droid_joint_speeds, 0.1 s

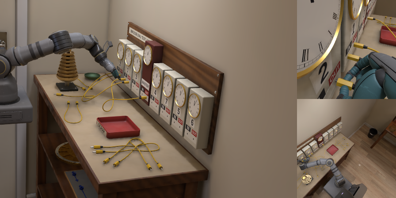R joints 22 64 72 85 74 -88 -12, 616 90 101, 63 10 -77, -1 -99 -14, 1, tips 13 28 89, 16 46 92, 5 38 53. Torso joints 533. Base. Camera -142 -1950 760, 39 86 -33, 92 -38 9

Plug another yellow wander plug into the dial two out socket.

[0.01, -0.01, 0.01, 0.03, 0.00, 0.00, 0.01, 1.00, -0.014, -0.005, 0.004, -0.002, -0.001, -0.015, 0.000, 0.000, 0.000, 0.000, 0.000, 0.000, 0.00]
